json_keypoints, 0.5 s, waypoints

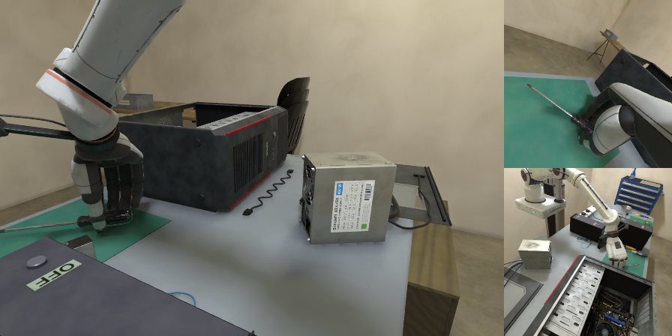R 263 836 32, -5 6 -100, 70 71 1, 24, tips 22 45 176, 30 90 178, 6 90 178, -17 88 172, -40 88 155. Camera -50 318 314, 82 46 -33, 49 -87 -1
{"arm": {"points": [268.7, 829.5, 151.5, 247.6, 820.6, 31.7, 278.3, 851.9, 32.0], "thumb": [21.5, 44.6, 176.0], "index": [30.3, 89.8, 178.3], "middle": [5.6, 89.6, 177.5], "ring": [-17.4, 88.1, 171.9], "little": [-39.6, 88.3, 155.4]}}

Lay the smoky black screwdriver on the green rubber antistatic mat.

{"arm": {"points": [267.8, 829.9, 146.8, 252.9, 825.6, 26.9, 273.5, 846.7, 27.2], "thumb": [23.4, 62.9, 170.8], "index": [29.5, 76.8, 174.3], "middle": [5.8, 86.0, 176.4], "ring": [-17.3, 87.3, 171.5], "little": [-39.5, 89.2, 155.5]}}
